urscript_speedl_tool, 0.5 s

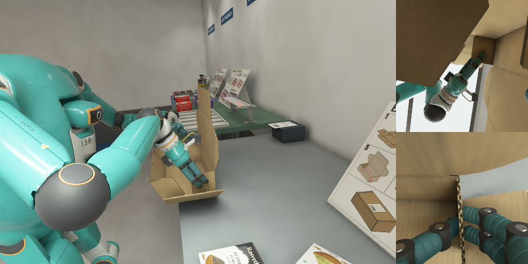R -20 333 597, 51 86 10, 21 -1 -98, 0, tips 0 -8 144, 12 6 146, -12 7 146. L -117 286 846, 14 21 -97, 98 9 16, 126, tips 0 76 146, 12 -74 147, -12 -74 147. Base. Camera 1197, -3 29 96, 100 9 0

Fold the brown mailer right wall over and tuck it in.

speedl(in_tool([0.000, 0.000, 0.000, 0.00, 0.00, 0.00]), a=5) # right
rq_move(255) # right
set_thumb([0.000, -0.005, 0.005]) # right
set_index([0.000, 0.005, 0.004]) # right
set_middle([0.000, 0.004, 0.002]) # right
speedl(in_tool([0.026, 0.003, 0.008, 0.00, 0.00, 0.00]), a=5) # left
rq_move(0) # left
set_thumb([0.000, 0.000, 0.000]) # left
set_index([0.000, 0.000, 0.000]) # left
set_middle([0.000, 0.000, 0.000]) # left
set_base([0.000, 0.000, 0.000])
